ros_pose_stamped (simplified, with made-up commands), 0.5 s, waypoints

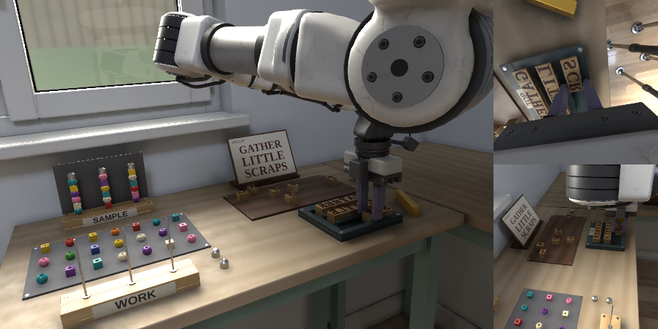R 427 -320 28, 0 0 -100, -94 35 0, 30. Base. Camera 129 339 336, 67 -69 -27, -72 -69 -6
pose: {position: {x: 0.4269, y: -0.3197, z: 0.0275}, orientation: {x: -0.570, y: 0.822, z: 0.001, w: 0.001}}
gripper: {position: 0.0298}
base: {forward: 0.0000, left: 0.0000, turn_left: 0.000}

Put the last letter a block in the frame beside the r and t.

pose: {position: {x: 0.4925, y: -0.3159, z: 0.0551}, orientation: {x: -0.570, y: 0.822, z: 0.001, w: 0.002}}
gripper: {position: 0.0328}
base: {forward: -0.0002, left: 0.0000, turn_left: 0.000}
